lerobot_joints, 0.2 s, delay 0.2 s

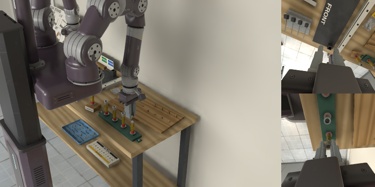R joints -15 43 43 107 -1 -13 -84, 296 -123 870, 0 0 -100, 98 18 0, 16. L joints 42 21 47 91 0 21 -22, 320 421 982, 0 0 -100, 34 -94 0, 27. Torso joints 849. Base. Camera -435 -1180 1749, 51 69 -52, 80 -60 0
{"right_j1.pos": -15.1, "right_j2.pos": 43.3, "right_j3.pos": 42.6, "right_j4.pos": 107.0, "right_j5.pos": -0.9, "right_j6.pos": -12.9, "right_j7.pos": -84.1, "right_grip.pos": 17, "left_j1.pos": 41.8, "left_j2.pos": 21.3, "left_j3.pos": 47.1, "left_j4.pos": 90.6, "left_j5.pos": -0.2, "left_j6.pos": 21.0, "left_j7.pos": -21.8, "left_grip.pos": 29, "t1.pos": 849.4, "forward.pos": 0.0, "left.pos": 0.0, "turn_left.pos": 0.0}

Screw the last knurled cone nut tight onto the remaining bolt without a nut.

{"right_j1.pos": -13.5, "right_j2.pos": 44.0, "right_j3.pos": 42.6, "right_j4.pos": 106.3, "right_j5.pos": -1.0, "right_j6.pos": -13.0, "right_j7.pos": -85.5, "right_grip.pos": 0, "left_j1.pos": 41.8, "left_j2.pos": 21.3, "left_j3.pos": 47.1, "left_j4.pos": 90.6, "left_j5.pos": -0.2, "left_j6.pos": 21.0, "left_j7.pos": -21.8, "left_grip.pos": 29, "t1.pos": 849.4, "forward.pos": -0.2, "left.pos": 0.1, "turn_left.pos": 0.0}
